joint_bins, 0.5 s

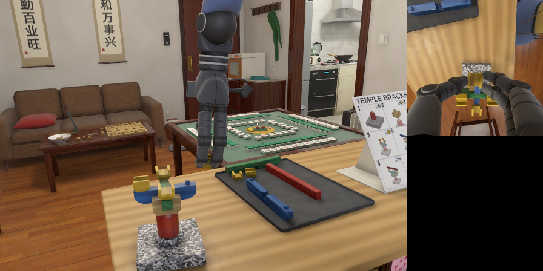R joints 115 1 -112 102 -57 19 22, 648 233 212, 0 13 -99, -99 16 2, 27, tips 0 -25 176, 15 24 178, -15 24 177. Torso joints 691. Base. Camera 61 411 430, 92 -28 -27, -30 -95 -4

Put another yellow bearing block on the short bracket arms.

126 112 129 112 124 135 122 21 128 128 128 128 128 128 128 128 128 128 128 128 128
